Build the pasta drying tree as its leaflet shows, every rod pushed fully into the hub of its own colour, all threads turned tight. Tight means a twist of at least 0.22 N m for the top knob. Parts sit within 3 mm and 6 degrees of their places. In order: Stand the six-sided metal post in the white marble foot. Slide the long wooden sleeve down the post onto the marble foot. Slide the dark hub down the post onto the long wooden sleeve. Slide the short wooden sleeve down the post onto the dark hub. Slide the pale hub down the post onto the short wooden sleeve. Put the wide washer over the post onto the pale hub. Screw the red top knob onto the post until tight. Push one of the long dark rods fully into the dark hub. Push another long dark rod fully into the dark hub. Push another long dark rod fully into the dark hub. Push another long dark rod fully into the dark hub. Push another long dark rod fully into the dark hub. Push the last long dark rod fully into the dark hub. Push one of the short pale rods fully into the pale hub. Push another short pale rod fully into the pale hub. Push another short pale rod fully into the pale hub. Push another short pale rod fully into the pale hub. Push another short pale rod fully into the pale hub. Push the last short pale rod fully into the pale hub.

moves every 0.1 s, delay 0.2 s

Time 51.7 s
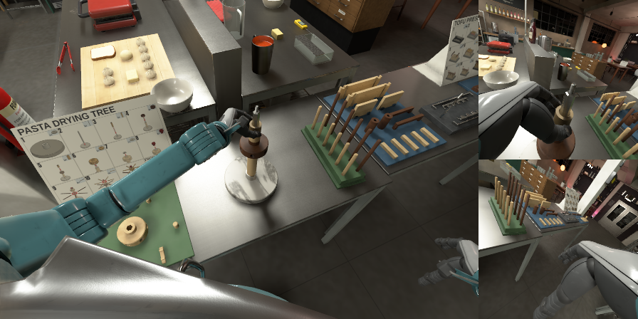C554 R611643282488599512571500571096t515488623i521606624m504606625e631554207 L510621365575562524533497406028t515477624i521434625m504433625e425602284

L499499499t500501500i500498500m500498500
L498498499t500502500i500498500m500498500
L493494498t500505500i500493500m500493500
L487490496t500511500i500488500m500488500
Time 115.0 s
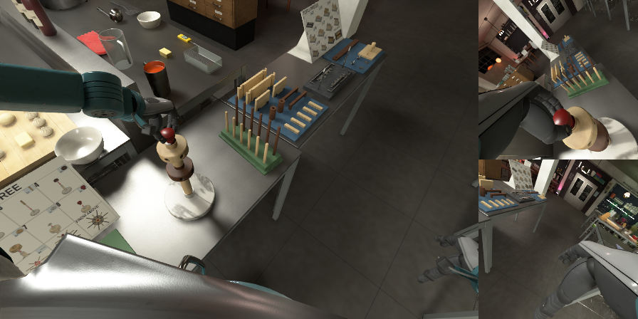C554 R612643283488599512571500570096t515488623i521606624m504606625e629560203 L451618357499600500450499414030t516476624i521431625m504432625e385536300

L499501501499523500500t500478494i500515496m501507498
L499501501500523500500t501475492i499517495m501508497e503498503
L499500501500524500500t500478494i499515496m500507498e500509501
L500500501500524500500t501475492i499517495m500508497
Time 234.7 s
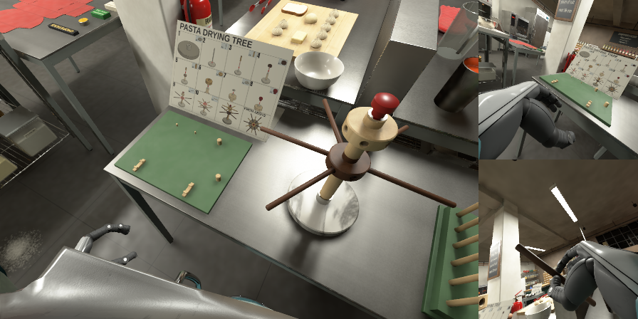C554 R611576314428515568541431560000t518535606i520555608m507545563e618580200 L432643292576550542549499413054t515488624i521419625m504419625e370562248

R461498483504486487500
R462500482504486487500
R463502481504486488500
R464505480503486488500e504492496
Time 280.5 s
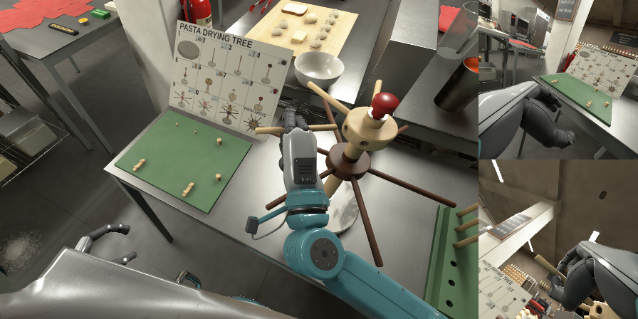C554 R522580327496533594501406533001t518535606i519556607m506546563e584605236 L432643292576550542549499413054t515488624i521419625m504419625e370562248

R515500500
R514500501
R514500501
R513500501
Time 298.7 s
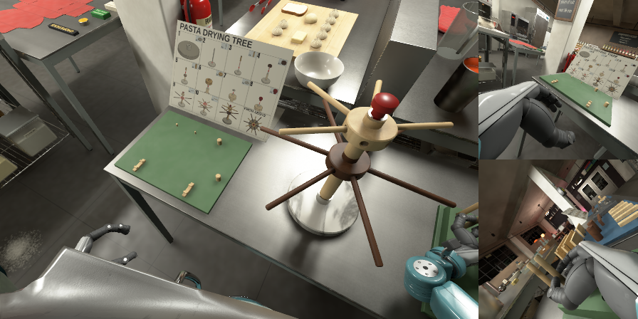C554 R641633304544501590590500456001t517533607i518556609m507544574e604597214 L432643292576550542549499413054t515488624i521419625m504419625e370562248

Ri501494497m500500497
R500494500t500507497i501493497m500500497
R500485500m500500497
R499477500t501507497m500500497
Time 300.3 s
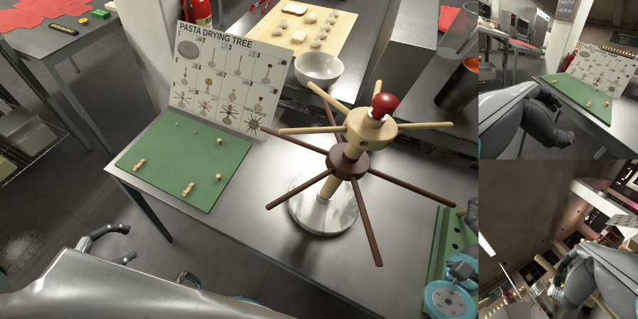C554 R614593300507479598592464486000t518535606i519556608m507544563e616583203 L432643292576550542549499413054t515488624i521419625m504419625e370562248

R471478496504488485500
R471481496504488486500
R471482496504488486500
R471484496504488486500
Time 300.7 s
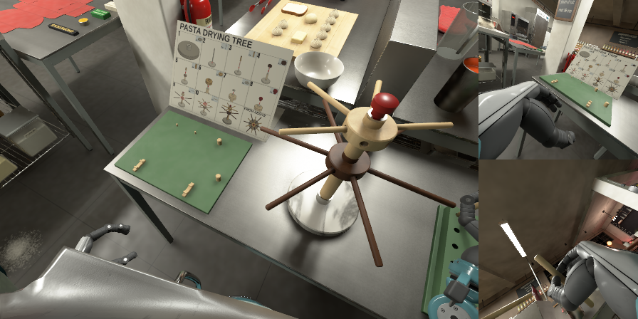C554 R600584298485475596583445498000t518535606i519556608m507544563e620578202 L432643292576550542549499413054t515488624i521419625m504419625e370562248

R472486496504488486500
R472487496504488486500
R471488497505488485500
R471490497505489485500
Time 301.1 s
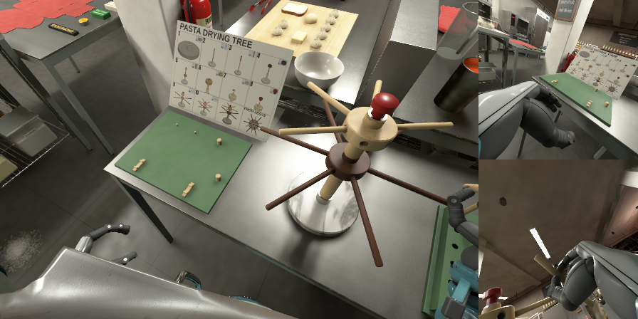C554 R587577296464475590570429508000t518535606i519556608m507544563e622574203 L432643292576550542549499413054t515488624i521419625m504419625e370562248

R471492497504489486500
R471494496503488486500
R471496496503488486500
R471497497504488486500
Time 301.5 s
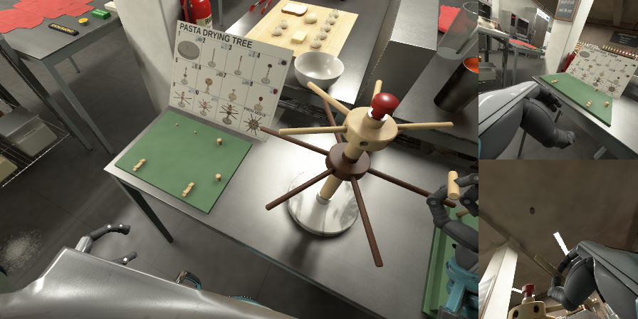C554 R573574295444479581551415513000t518535606i519556608m507544563e624572204 L432643292576550542549499413054t515488624i521419625m504419625e370562248

R471498497504488486500
R471500497504488486500
R470502497504489485500
R470504497504489485500
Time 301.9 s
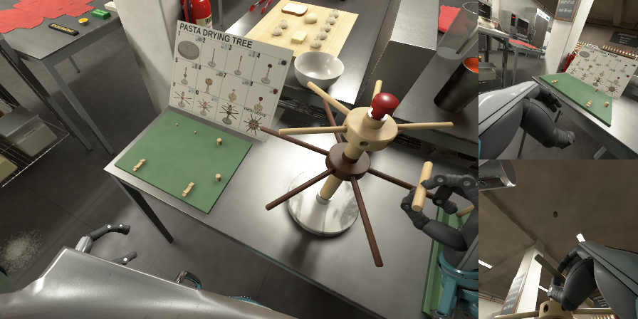C554 R560573293428489568529406515000t518535606i519556608m507544563e624572207 L432643292576550542549499413054t515488624i521419625m504419625e370562248

R470505497504488486500
R471507497503488486500
R471508497503489486500
R476507500503490488500
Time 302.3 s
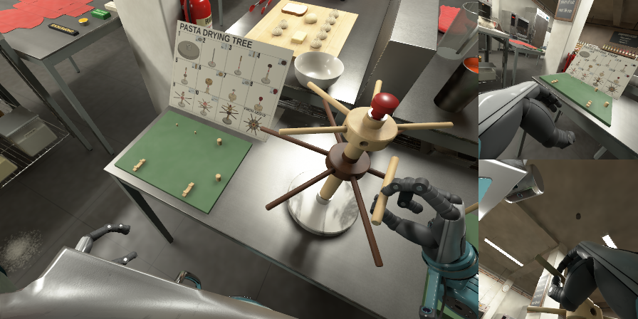C554 R546576291417502555506401512000t518535606i519556608m507544563e624573212 L432643292576550542549499413054t515488624i521419625m504419625e370562248

R487505508502493491500
R496503511501496495500
hold
hold
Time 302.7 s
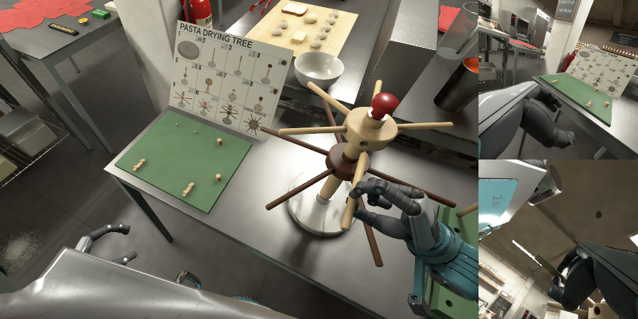C554 R539579293412512546491401509000t518535606i519556608m507544563e623574218 L432643292576550542549499413054t515488624i521419625m504419625e370562248

hold
hold
R503500505501500499500
R506500510502500499500
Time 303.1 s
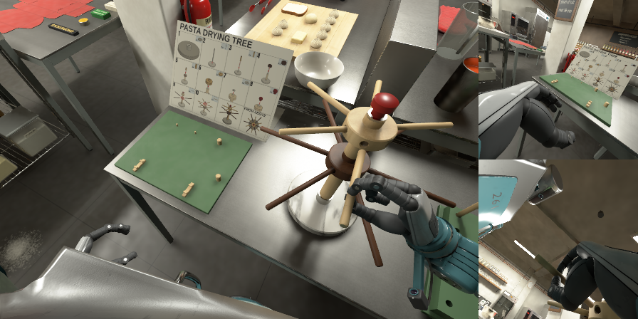C554 R539579293412512546491401509000t518535606i519556608m507544563e623574218 L432643292576550542549499413054t515488624i521419625m504419625e370562248

R507500513e500499510
R506500513
R506500513
R506500512
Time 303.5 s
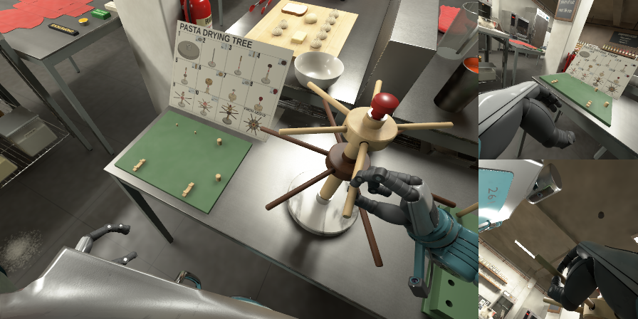C554 R542579298412512546490401507000t518535606i519556608m507544563e623574222 L432643292576550542549499413054t515488624i521419625m504419625e370562248

R506500511
R505500510
R503500506
hold
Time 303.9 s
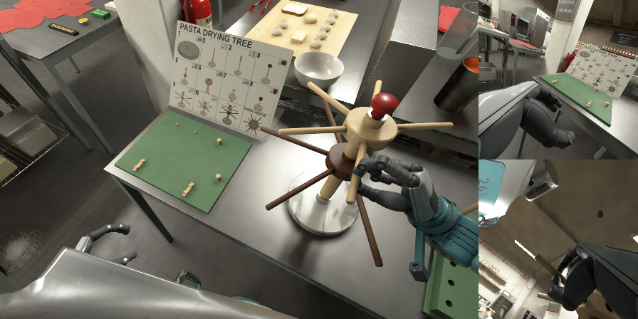C554 R544579303412512546490401507000t518535606i519556608m507544563e623575224 L432643292576550542549499413054t515488624i521419625m504419625e370562248

hold
Rt500505498i501494497m500501500
Rt500502499i500498499
Rt500499500i500501500m500499500
Ri500501500m500499500
Rt500498500i500501499
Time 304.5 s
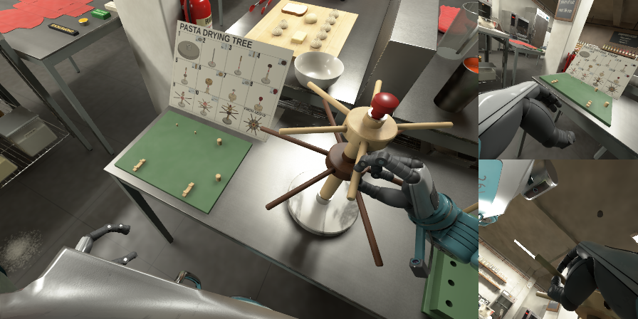C554 R545579303412512546490401507001t518534606i518557608m507545563e623575225 L432643292576550542549499413054t515488624i521419625m504419625e370562248

Rt500497500i500502500
Rt500494500i499507500m500500502
Rt500492502i499509500m500500506
Rt499495501
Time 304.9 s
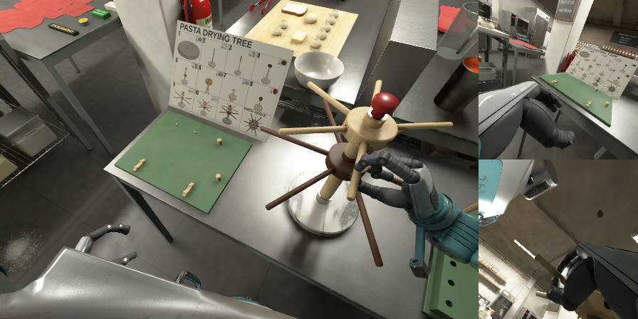C554 R545579303412512546490401507005t518531606i518559608m507544563e623575225 L432643292576550542549499413054t515488624i521419625m504419625e370562248

Rt500498500m500500506
R502500499t500502499m499500506
R509499495
R518498492
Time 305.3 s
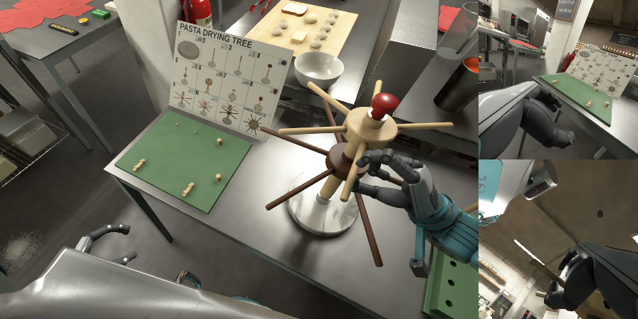C554 R545579303412512546490401507015t517525607i517567608m507544570e623575224 L432643292576550542549499413054t515488624i521419625m504419625e370562248

R522496497499503504500m500500501
R521495505498507509500
R517495511498510512500
R514496515498511514500
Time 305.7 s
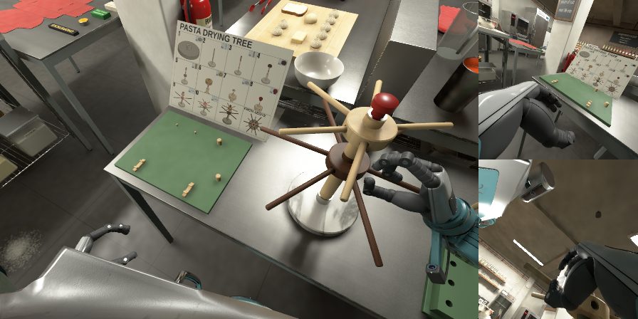C554 R552577302413509549495400508013t517527606i517567608m506543574e624572221 L432643292576550542549499413054t515488624i521419625m504419625e370562248

R513498514497512515500
R514499512496513515500
R515501508496513515500
R517504504496512514500
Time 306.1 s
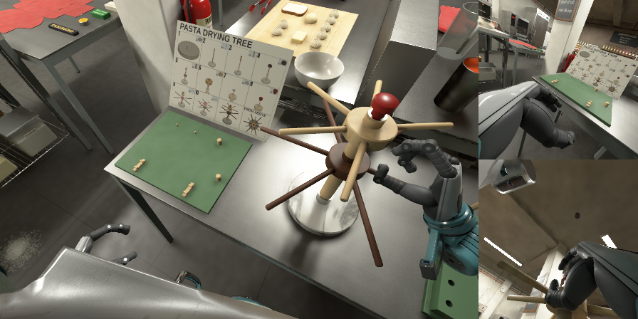C554 R559575308422494563517402511013t517527606i517567608m506543574e621578219 L432643292576550542549499413054t515488624i521419625m504419625e370562248

R518506500496512514500
R519508497496513514500
R521511494495513514500e495507487
R522512492495513514500
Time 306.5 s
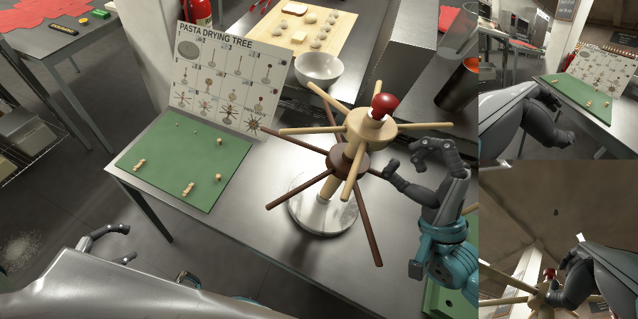C554 R567577310437483576539409512013t517527606i517567608m506543574e618583214 L432643292576550542549499413054t515488624i521419625m504419625e370562248

R523514490495513514500
R524515489495512514500
R525517487495512514500
R526519487495512514500
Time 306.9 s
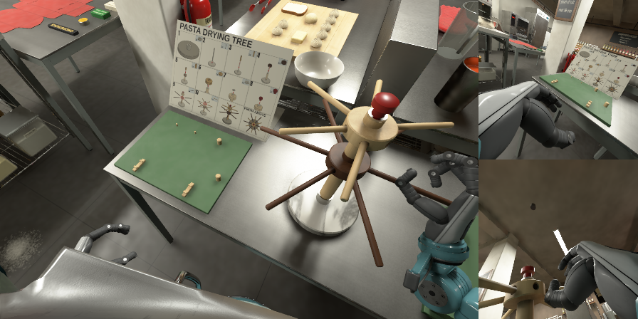C554 R578582307457479588559420510013t517527606i517567608m506543574e616585207 L432643292576550542549499413054t515488624i521419625m504419625e370562249

R527521487494512514500
R528522487494512514500
R529523487495512514500
R530524487496512515500
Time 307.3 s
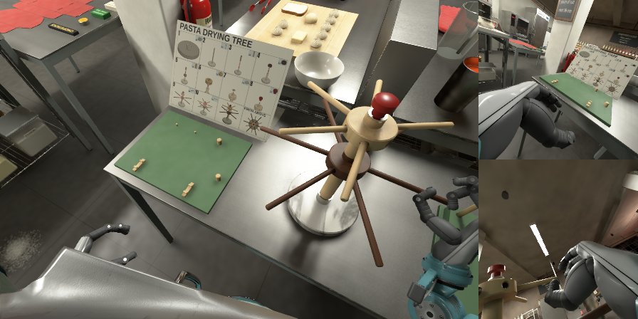C554 R590591301478480595576435504013t517527606i517567608m506543574e613586201 L432643292576550542549499413054t515488624i521419625m504419625e370562249

R532525489495512515500
R532526490495511515500e496502496
R533528493496511515500e495504499
R533529495497512515500e493507501
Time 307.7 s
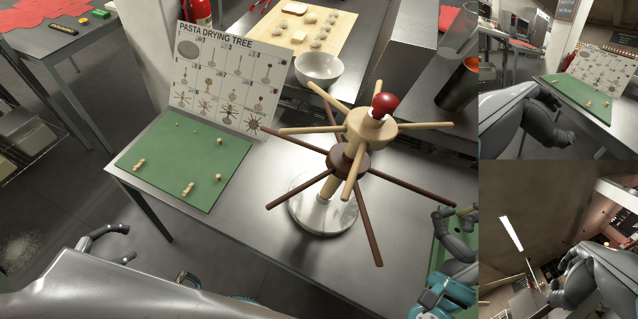C554 R605601296498484599588453494013t517527606i517567608m506543574e611587197 L432643292576550542549499413054t515488624i521419625m504419625e370562249

R534529498497512515500
R535529502497512515500
R535530507498513515500
R535530512499513515500
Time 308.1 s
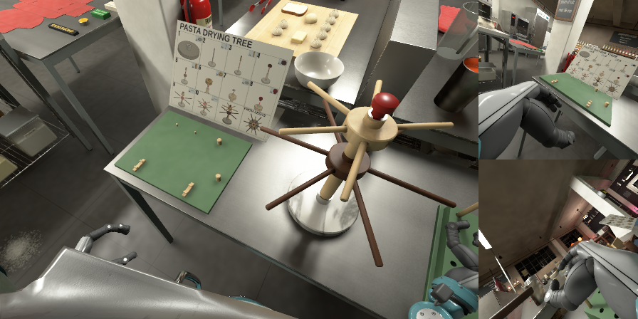C554 R620614294518490598594473480013t517527606i517567608m506543574e608591199 L432643292576550542549499413054t515488624i521419625m504419625e370562248

R536530515499513515500
R535529517499512514500
R528520522499509510500
R521511524499505505500
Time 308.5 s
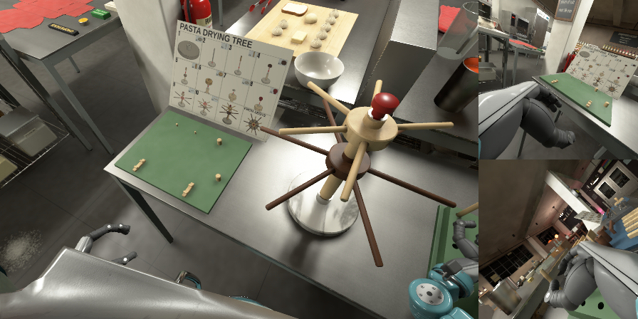C554 R636628299537497593592493463013t517527606i517567608m506543574e602597207 L432643292576550542549499413054t515488624i521419625m504419625e370562248

R511504516499502502500
R504501506
hold
hold
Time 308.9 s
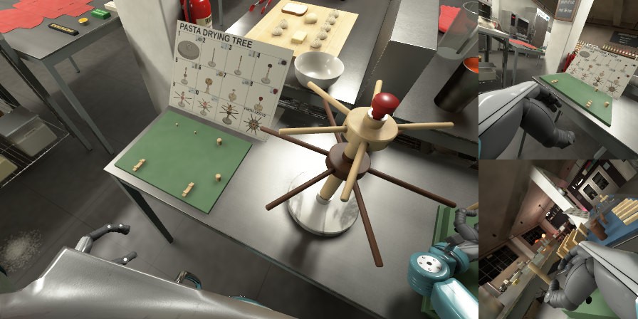C554 R644632307543500590590499457013t517527606i517567608m506543574e600599215 L432643292576550542549499413054t515488624i521419625m504419625e370562248

R503500508500501501500e502499508
R507501515
R508500517
R506500513
